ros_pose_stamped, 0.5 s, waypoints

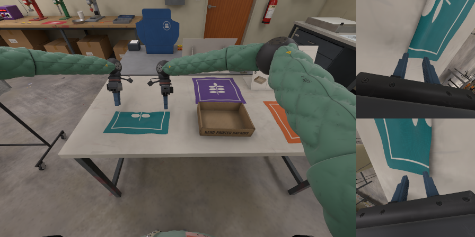R 763 74 62, -50 -1 -86, 86 14 -50, 32. L 792 363 62, -52 -1 -85, -84 -14 52, 32. Base. Head 0 45. Camera 148 3 588, 70 0 -71, 0 -100 0
right_pose: {position: {x: 0.7630, y: 0.0738, z: 0.0616}, orientation: {x: -0.632, y: -0.730, z: 0.175, w: 0.192}}
right_gripper: {position: 0.0324}
left_pose: {position: {x: 0.7920, y: 0.3634, z: 0.0616}, orientation: {x: 0.727, y: -0.630, z: -0.201, w: 0.182}}
left_gripper: {position: 0.0322}
base: {forward: 0.0000, left: 0.0000, turn_left: 0.000}
head: {pan: -0.001, tilt: 0.784}

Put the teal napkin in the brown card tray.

right_pose: {position: {x: 0.7109, y: 0.0959, z: 0.0787}, orientation: {x: -0.498, y: -0.851, z: 0.093, w: 0.140}}
right_gripper: {position: 0.0364}
left_pose: {position: {x: 0.7918, y: 0.3354, z: 0.0784}, orientation: {x: 0.844, y: -0.495, z: -0.174, w: 0.110}}
left_gripper: {position: 0.0362}
base: {forward: 0.0000, left: 0.0002, turn_left: 0.000}
head: {pan: -0.002, tilt: 0.782}
